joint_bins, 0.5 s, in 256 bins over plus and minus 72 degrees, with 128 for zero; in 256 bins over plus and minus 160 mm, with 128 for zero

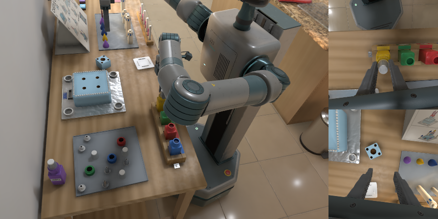R joints 124 79 -104 113 -77 105 -130, 458 -498 1068, 0 0 -100, -26 -96 0, 56. L joints 107 11 -93 129 104 -80 -70, 363 -26 988, 0 0 -100, 12 99 0, 30. Torso joints 660. Base. Camera 768 632 1767, -35 -55 -75, -89 45 9

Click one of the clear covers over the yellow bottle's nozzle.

128 128 128 128 128 128 128 112 126 127 126 129 125 129 129 79 128 128 128 128
